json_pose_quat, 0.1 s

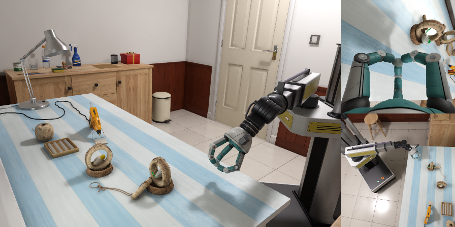R 526 577 70, 63 31 -72, 67 -68 29, 17, tips 0 -17 132, 14 8 132, -14 8 132. Camera 615 1309 498, 8 -94 -33, -99 -10 4
{"arm": {"position": [0.526, 0.577, 0.070], "rotation": [0.005, -0.836, -0.398, -0.376], "gripper": 0.017, "thumb": [0.000, -0.017, 0.132], "index": [0.014, 0.008, 0.132], "middle": [-0.014, 0.008, 0.132]}}

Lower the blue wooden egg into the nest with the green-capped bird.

{"arm": {"position": [0.571, 0.585, 0.099], "rotation": [-0.019, -0.834, -0.322, -0.447], "gripper": 0.002, "thumb": [0.000, -0.015, 0.130], "index": [0.010, 0.006, 0.130], "middle": [-0.010, 0.005, 0.129]}}
